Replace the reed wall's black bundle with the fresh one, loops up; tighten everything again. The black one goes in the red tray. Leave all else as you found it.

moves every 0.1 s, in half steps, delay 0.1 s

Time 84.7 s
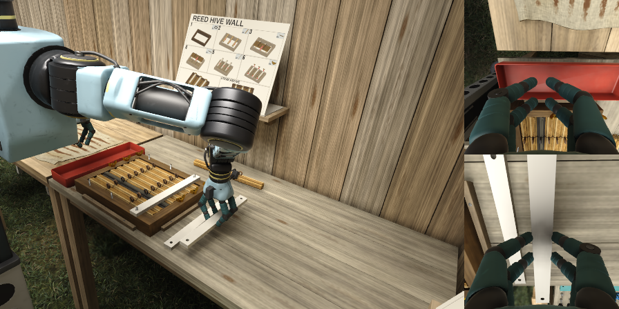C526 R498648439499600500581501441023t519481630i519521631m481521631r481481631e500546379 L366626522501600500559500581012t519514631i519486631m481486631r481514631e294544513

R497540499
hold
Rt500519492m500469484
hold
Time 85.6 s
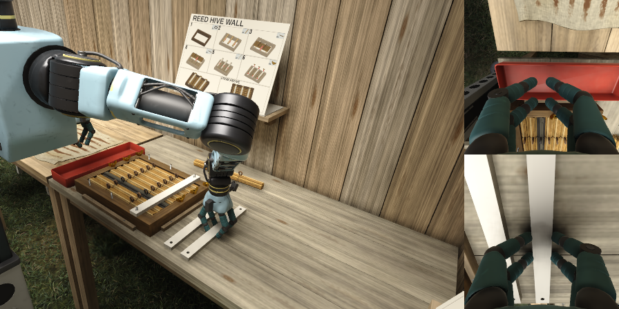C526 R497654439500600500581500441027t519479631i519522631m481522631r481479631e500548382 L365627522501600500559500581012t519514631i519486631m481486631r481514631e294544513

Rt500492500i500508500m500508500r500491500
Rt500491500i500509500m500509500r500490500
Rt500491500i500509500m500510500r500489500
Rt500493500i500508500m500509500r500491500
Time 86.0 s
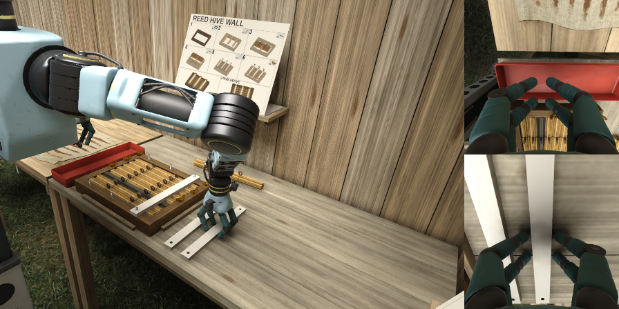C526 R498654439500600500581500441042t519471630i519529631m481528630r481472630e500548382 L365627522501600500559500581012t519514631i519486631m481486631r481514631e294544513

hold
Ri500503501m500503501
R498486496t500506500i500489499m500489499r500510499
R498456496t500515497i500477495m500476495r500523495
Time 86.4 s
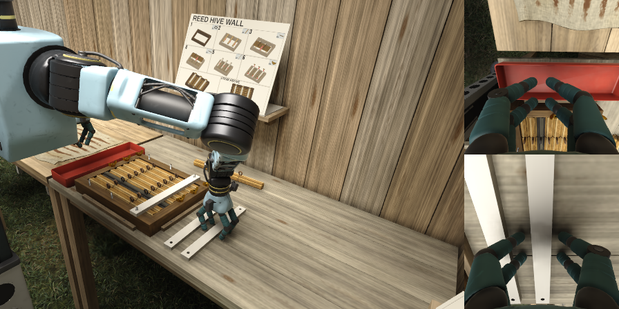C526 R498654439500600500581500441047t519468630i519531631m481531631r481468630e500548382 L365627522501600500559500581012t519514631i519486631m481486631r481514631e294544513

R495418503t500523494i500466488m500466488r500534489e500464470
R485384510t500497501i500505501m500505501r500495501
R459390529i500516504m500516504
R423424552
